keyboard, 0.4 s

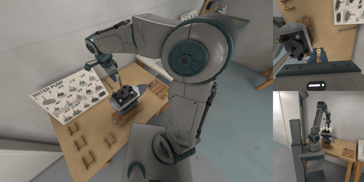R -137 412 380, 9 99 6, -59 0 81, 12. Base. Head 9 55. Camera 739, 0 82 58, 100 0 0

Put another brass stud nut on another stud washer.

> a5 r16 s75 q15 x3
